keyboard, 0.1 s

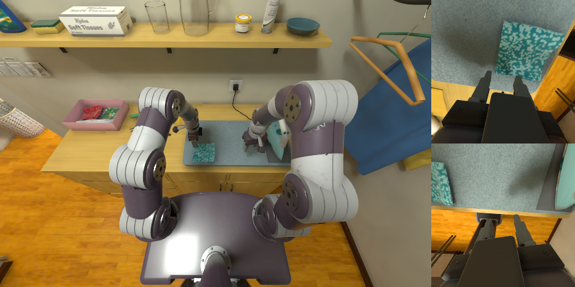R 173 619 371, 0 100 0, 97 0 26, 46. L -116 703 464, 0 100 0, 0 0 -100, 50. Base. Head 0 57. Camera 1674, 0 84 54, 100 0 0

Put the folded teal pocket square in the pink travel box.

L> d11 f4 k1
